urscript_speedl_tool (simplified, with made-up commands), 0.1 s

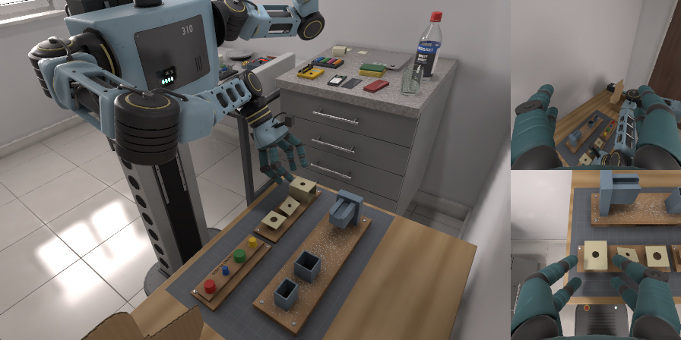R 53 463 619, 45 82 -35, -61 0 -79, 46, tips 19 -32 131, 19 30 131, -19 30 131, -19 -30 131. L 49 20 722, -2 9 -100, -100 -4 1, 112, tips 19 66 131, 19 -66 131, -19 -66 131, -19 66 131. Base. Camera 534, -4 59 81, 100 7 0

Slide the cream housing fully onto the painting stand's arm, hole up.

right: speedl(in_tool([0.000, 0.000, 0.000, 0.00, 0.00, 0.00]), a=5)
right: rq_move(135)
right: set_thumb([0.000, 0.000, 0.000])
right: set_index([0.000, 0.000, 0.000])
right: set_middle([0.000, 0.000, 0.000])
right: set_ring([0.000, 0.000, 0.000])
left: speedl(in_tool([0.000, 0.000, 0.000, 0.00, 0.00, 0.00]), a=5)
left: rq_move(0)
left: set_thumb([0.000, 0.000, 0.000])
left: set_index([0.000, 0.000, 0.000])
left: set_middle([0.000, 0.000, 0.000])
left: set_ring([0.000, 0.000, 0.000])
set_base([0.000, 0.000, 0.00])
